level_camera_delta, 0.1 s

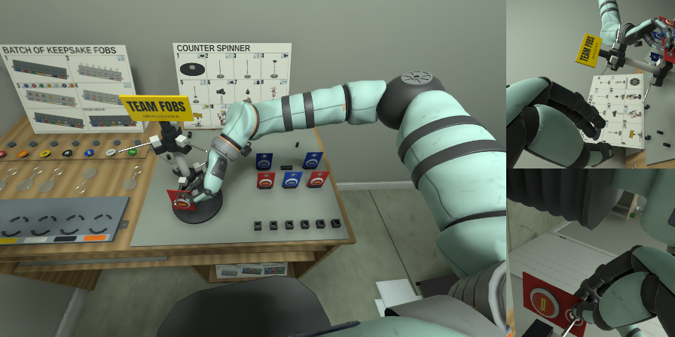R -137 384 225, -83 56 -9, 12 3 -99, 0, tips 13 34 104, 19 46 105, 6 43 105. L -411 240 151, 10 80 59, -78 43 -45, 14, tips 12 -26 105, 20 -53 106, 6 -53 105. Base. Head -10 48. Camera 551, 1 79 61, 100 -2 0

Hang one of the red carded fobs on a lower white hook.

R500503503500499500500t500513495i499496498m499493496 L500500500t500500500i500500500m500500500 B500500500
